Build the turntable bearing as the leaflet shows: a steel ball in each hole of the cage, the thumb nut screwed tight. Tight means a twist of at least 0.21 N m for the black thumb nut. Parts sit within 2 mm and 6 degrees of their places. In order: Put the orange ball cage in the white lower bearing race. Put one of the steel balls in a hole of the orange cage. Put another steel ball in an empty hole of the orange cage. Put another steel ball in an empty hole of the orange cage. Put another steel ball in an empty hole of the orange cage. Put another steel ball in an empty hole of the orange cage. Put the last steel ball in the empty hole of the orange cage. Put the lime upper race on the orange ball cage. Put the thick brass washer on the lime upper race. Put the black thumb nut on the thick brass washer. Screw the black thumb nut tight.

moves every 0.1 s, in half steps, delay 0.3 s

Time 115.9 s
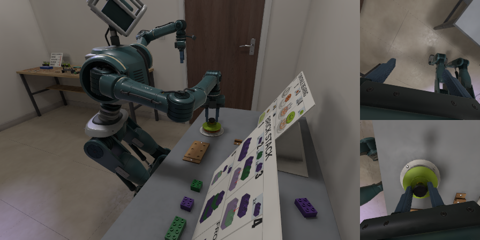C527 R537610459500600501599500487038e501559392 L507558581500600499493499400110e440520612

R503500497498412499500
R503500499500396500500
R500500500499394502500
R498500499499394502500
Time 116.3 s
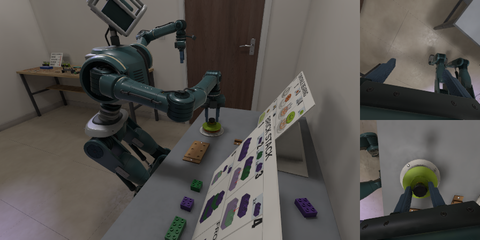C527 R537610458500600500600500504038e501559392 L507558581500600499493499400110e440520612

R500500500502396501500
R500500500502394501500
R500500500500392500500
R500500500500394500500
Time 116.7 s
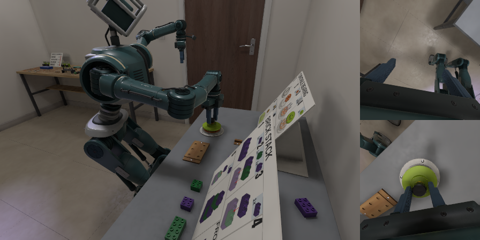C527 R538610458500600500560500580038e501556392 L507558581500600499493499400110e440520612

R500500500502394501500
R500500500502394501500
R500500500500394500500
R500500500500392500500
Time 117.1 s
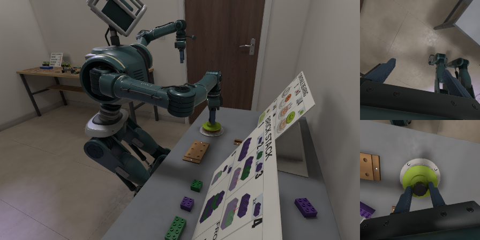C527 R538610458500600500483500598038e501555392 L507558581500600499493499400110e440520612

R500500500500394500500
R500500500500394500500
R500500500502394501500
R500500500502394501500
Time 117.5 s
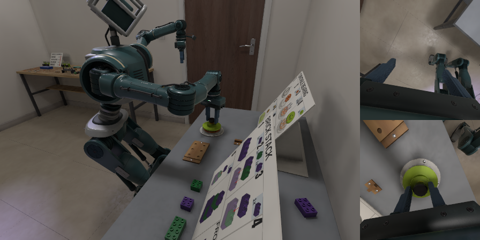C527 R538610458500600500417500555038e502553392 L507558581500600499493499400110e440520612

R500500500500394500500
R500500500500392500500
R500500500499394502500
R500500500499394502500
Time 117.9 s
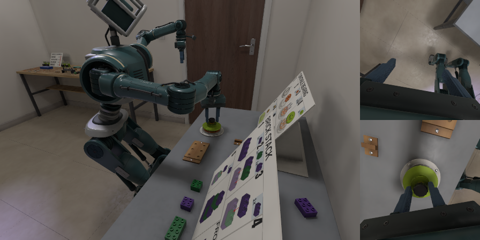C527 R538610458500600500401500488038e502552392 L507558581500600499493499400110e440520612

R500500500500394500500
R500500500502392501500
R500498500502394501500
R500498500500394500500
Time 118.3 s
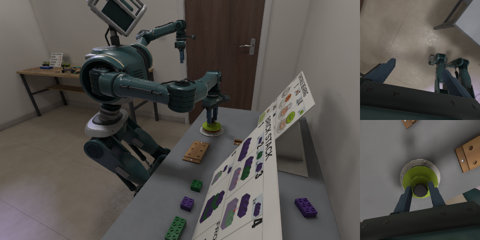C527 R538610458500600500449500414038e502551392 L507558581500600499493499400110e440520612

R500500500500392500500
R500500500500394500500
R500500500500404500500
R500500500500444500500
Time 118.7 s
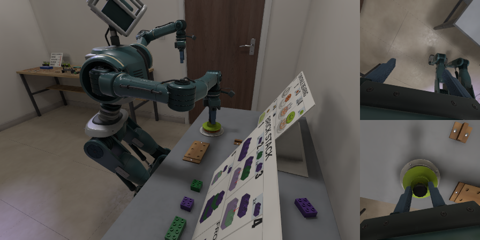C527 R538610458500600500527500404038e502550392 L507558581500600499493499400110e440520612

R500500500500482500500
hold
hold
R500500500500500500462
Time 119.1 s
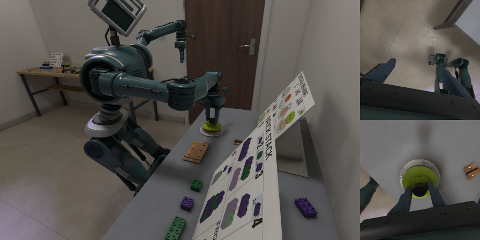C527 R538610458500600500574500432038e502550392 L507558581500600499493499400110e440520612

hold
hold
hold
R501502498500512500500
R501502498500550500500e500496500
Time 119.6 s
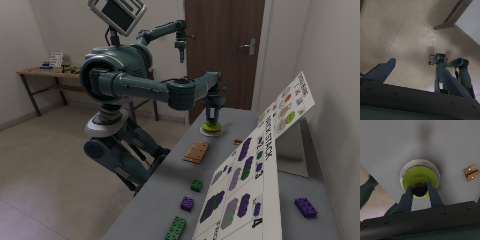C527 R537610458500600500574500433031e502550392 L506558581500600499493499400110e440520612

R501502498500588500500
R501502498500604500500
R501502498498608499500
R501502498498606499500
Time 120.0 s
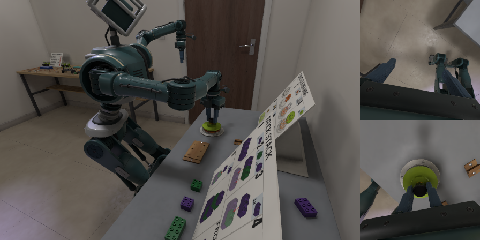C527 R537610458500600500555500416030e502549392 L506558581500600499493499400110e440520612

R500502500500606500500
R502502501498606499500
R502502501498606499500
R502502501500606500500
